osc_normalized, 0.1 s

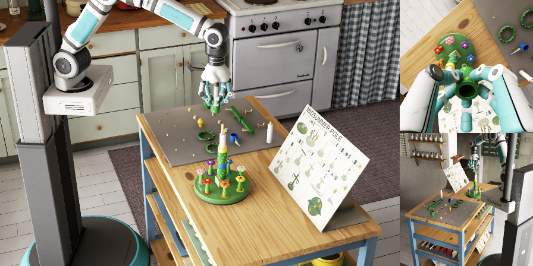R 625 -149 1140, -1 0 -100, 91 41 0, 29, tips 0 -22 146, 22 -7 145, 14 19 146, -13 18 146, -20 -7 145. Base. Camera 740 -1981 2073, -8 86 -50, 100 9 -1

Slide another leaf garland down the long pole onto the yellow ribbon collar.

[0.047, -0.107, -0.009, 0.000, 0.000, 0.000, 0.81, 0.000, 0.000, 0.000, 0.000, 0.000, 0.000, 0.000, 0.000, 0.000, 0.000, 0.000, 0.000, 0.000, 0.000, 0.000, 0.000, 0.000, 0.000]
